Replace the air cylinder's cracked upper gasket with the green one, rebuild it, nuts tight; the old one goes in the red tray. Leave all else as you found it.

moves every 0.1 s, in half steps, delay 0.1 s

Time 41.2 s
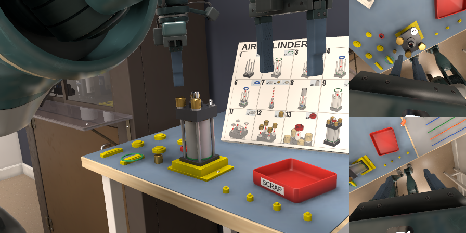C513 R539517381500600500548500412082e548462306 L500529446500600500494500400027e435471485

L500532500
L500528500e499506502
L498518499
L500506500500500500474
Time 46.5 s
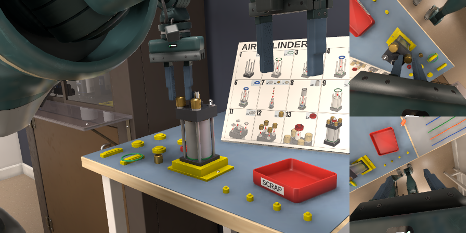C513 R539517381500600500548500412082e548462306 L500536446500600500409500540026e436461482

L500500500500616500500e500512504
L500502500500616500500
L500502500500616500500
L500502500502616501500
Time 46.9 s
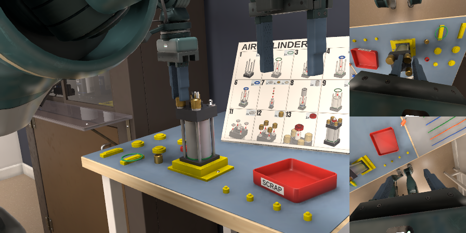C513 R539517381500600500548500412082e548461306 L500536446500600500468500595027e436465483

L500500500502616501500
L500500500500616500500
L500502500499616502500
L500502500499616502500e502508501
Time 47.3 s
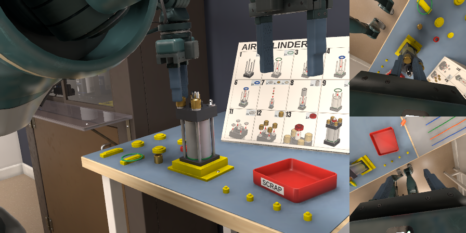C513 R539517381500600500548500412082e548462306 L500536446500600500549500587027e436468484

L500502500500616500500
L500500500500616500500
L500502500500616500500
L502500501500616500500
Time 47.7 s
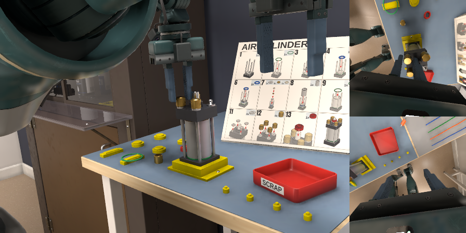C513 R539517381500600500548500412082e548462306 L500536446500600500597500523027e436471485

L500502500502616501500
L500500500502614501500e503504499
L500502500499614502500
L500500500499616502500
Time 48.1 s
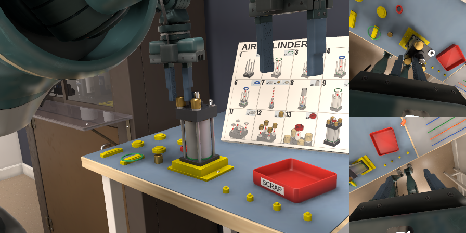C513 R539517381500600500548500412082e548462306 L500537446500600500583500444027e436473485

L500502500500616500500
L500502500500616500500
L500502500502616501500e503502499
L500500500502610501474
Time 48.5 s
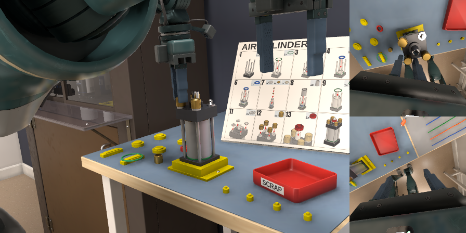C513 R539517381500600500548500412082e548462306 L500537446500600500515500401027e436475485

L500500500500570500500
L500500500499528502500
hold
hold
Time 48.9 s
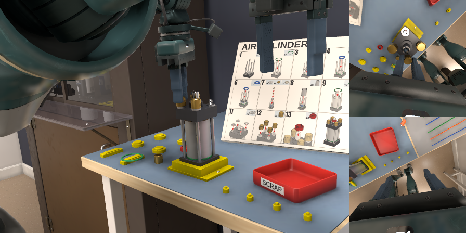C513 R539517381500600500548500412082e548462306 L500537446500600500464500407020e436476485

hold
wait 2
L500500500501454498504
L500500500501408498500
L502500501501386498500
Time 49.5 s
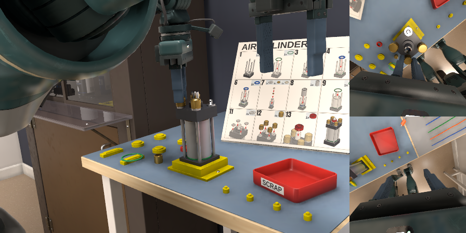C513 R539517381500600500548500412082e548462306 L500537446500600500484500401020e436476485

L502500501500384500500e501488498
L502500501500384500500
L502500501501384498500
L500500500501384498500
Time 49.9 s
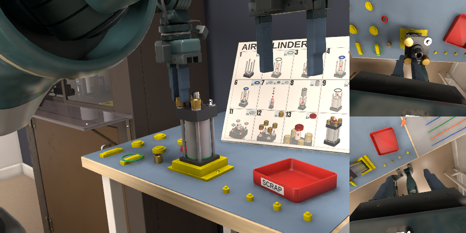C513 R538517381500600500548500412082e548461306 L500537446499600500562500421020e436474485

L502500501501384498500e496488500
L502500501501384498500
L502500501501384498500
L502500501499384497500
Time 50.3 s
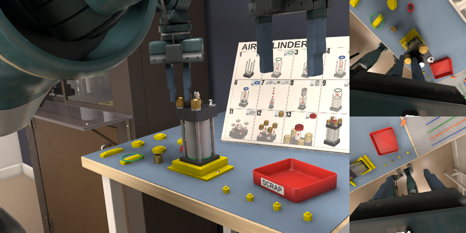C513 R538517381500600500548500412082e548462306 L500537446500600500600500492020e436472485

L502500501499384497500e499486497
L502500501501384498500
L502500501501384498500
L502500501501384498500
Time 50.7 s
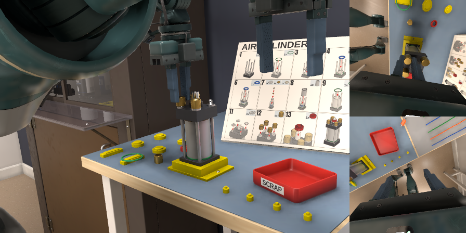C513 R539517381500600500548500412082e548462306 L500537446500600500573500568020e436470484

L502500501501384498500e500482496
L502500501501384498500
L502500501501384498500
L502500501500384500500
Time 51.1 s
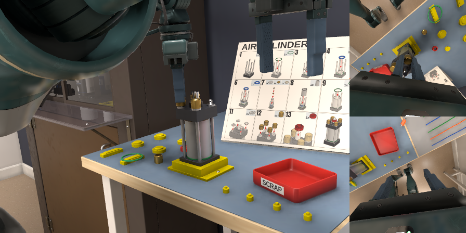C513 R539517381500600500548500412082e548462306 L500537446500600500499500600020e436467483

L502500501500384500500
L502500501500384500500e501480494
L502500501501384498500
L502500501501384498500
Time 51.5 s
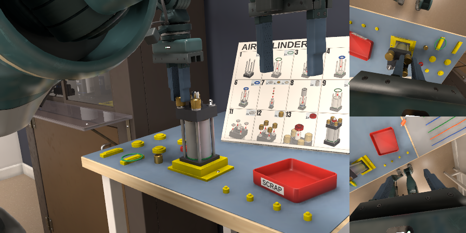C513 R539517381500600500548500412082e548462306 L500537446500600500426500567020e436464483

L500500500500384500500
L502498501500384500500
L502498501500384500500e502476490
L502498501501384498500
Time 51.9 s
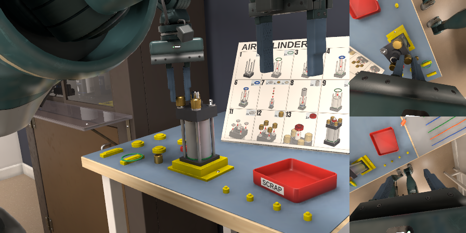C513 R539517381500600500548500412082e548462306 L500537446500600500400500490020e437461481

L502498501501392498510
L502498501500430500506
L500500500500472500500
L498502499
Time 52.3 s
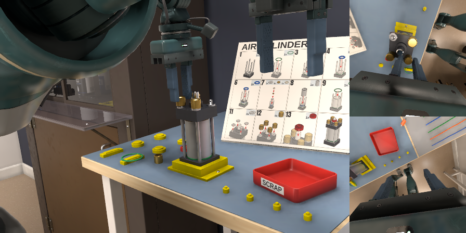C513 R539517381500600500548500412082e548462306 L501536447500600500425500434026e437457479

L498502499500508500500
L500500500500548500500
L500500500500588500500
L497500501500610500500
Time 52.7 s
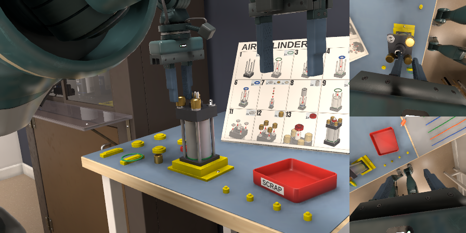C513 R539517381500600500548500412082e548462306 L501536446500600500413500452026e437457480

L500500500500616500500
L501502498502616501500e503514503
L500502500502616501500
L500500500501616503500
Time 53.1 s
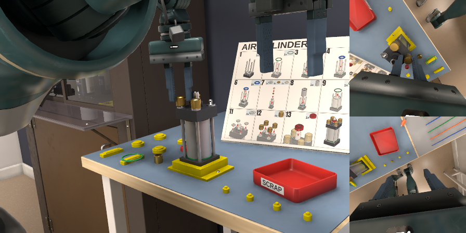C513 R539517381500600500548500412082e548462306 L500537446500600500405500531026e436461482

L500500500499616502500
L500500500500616500500
L500500500500616500500
L500500500500616500500
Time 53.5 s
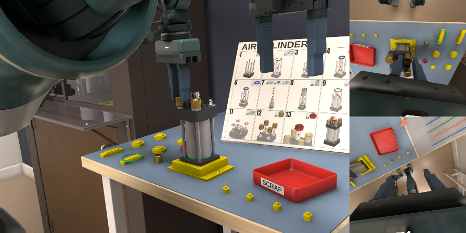C513 R539517381500600500548500412082e548462306 L500537446500600500459500591026e436465483

L500502500499616502500e498510504
L500500500500616500500
L500500500500616500500
L500500500500616500500
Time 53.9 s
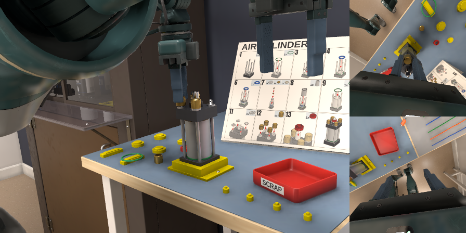C513 R539517381500600500548500412082e548462306 L500537446500600500539500592026e436468484

L500500500500616500500
L500500500500614500500
L500502500501616503500e502506501
L500502500501616503500
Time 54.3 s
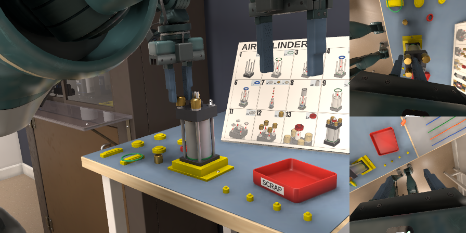C513 R539517381500600500548500412082e548462306 L500537446500600500594500534026e436471485

L500500500500616500500
L500500500500616500500
L500500500500616500500
L500500500499616502500
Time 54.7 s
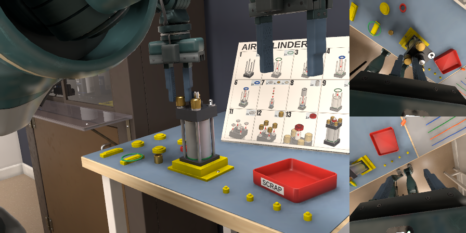C513 R539517381500600500548500412082e548462306 L500537446500600500588500453026e436473485

L500500500499616502500e500504500
L500500500500616500500
L500500500500616500500
L500500500502616501500
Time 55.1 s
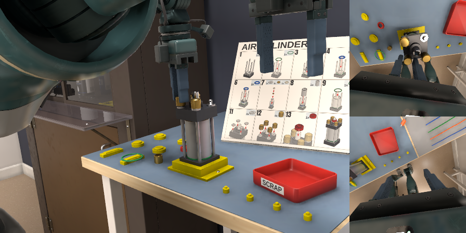C513 R539517381500600500548500412082e548462306 L500537446500600500525500403026e436474485

L499502502502608501500
L500500500500570500500
L500500500499528502500
hold
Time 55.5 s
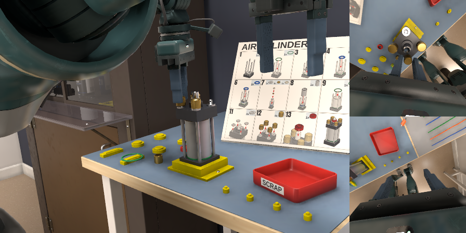C513 R539517381500600500548500412082e548462306 L500537446500600500464500407026e436477486

L500502500500500500494
hold
hold
L500500500500498500494
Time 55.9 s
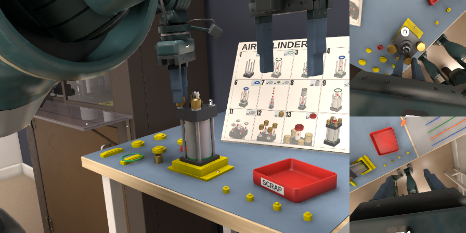C513 R539517381500600500548500412082e548462306 L500537446500600500464500407021e436477485

hold
hold
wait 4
L500500500500454500500e501488498
L500500500500408500500
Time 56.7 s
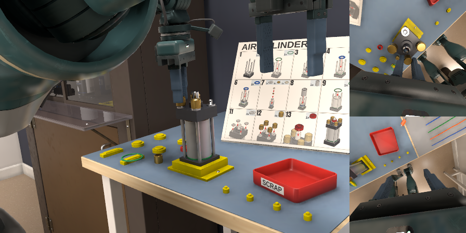C513 R539517381500600500548500412082e548462306 L500537446500600500464500407021e436477485

L500500500500386500500
L500500500500386500500
L500500500501384498500
L500500500501384498500
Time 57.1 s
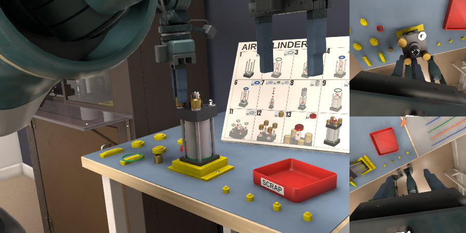C513 R539517381500600500548500412082e548462306 L500537446500600500535500406021e436475485

L500500500500384500500e502484496
L500500500500384500500
L500500500500384500500
L500500500501384498500
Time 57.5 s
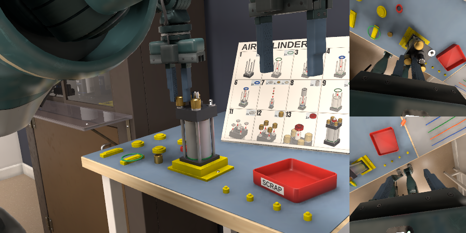C513 R539517381500600500548500412082e548462306 L500537446500600500593500462021e436472485

L502500501501384498500
L502500501501384498500
L502500501499384497500e499484497
L502498501501384498500
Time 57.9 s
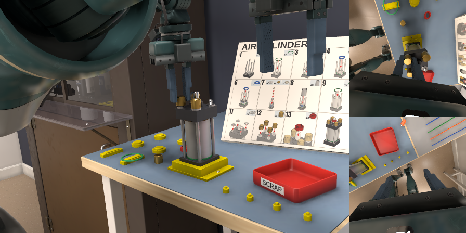C513 R538517381500600500548500412082e548462306 L500537446500600500590500543021e436471484

L502498501501384498500
L502498501501384498500
L502498501501384498500
L502498501501384498500e500484496
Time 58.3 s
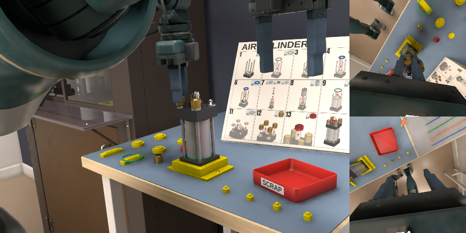C513 R539517381500600500548500412082e548461306 L500537446500600500530500595021e436468484

L502498501501384498500
L502498501501384498500
L502498501501384498500e501480494
L502498501500384500500
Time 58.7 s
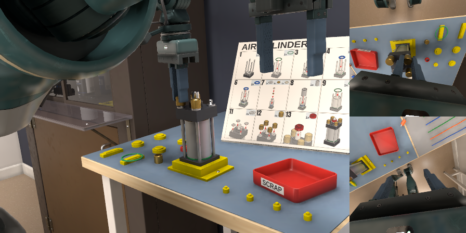C513 R539517381500600500548500412082e548462306 L500537446500600500450500586021e436466483

L502498501500384500500
L502498501501384498500
L500498500501384498500e502476490
L502498501501384498500
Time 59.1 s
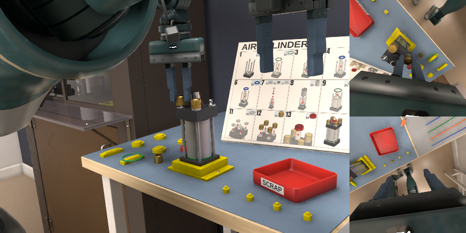C513 R539517381500600500548500412082e548462306 L500537446500600500402500521021e437462482

L502498501500384500500
L502498501500392500510
L500498500501430498506
L500498500501472498500
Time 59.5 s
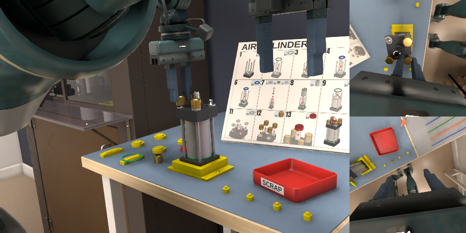C513 R539517381500600500548500412082e548462306 L500537446499600500417500444021e437458480

hold
L499502502499508502500
L500502500499546502500
L500500500500588500500
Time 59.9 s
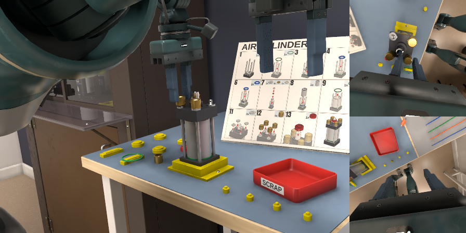C513 R539517381500600500548500412082e548462306 L500536447500600500424500435027e437457480

L500500500500612500500
L498500499500616500500e497514507
L501500498500616500500
L500500500500616500500
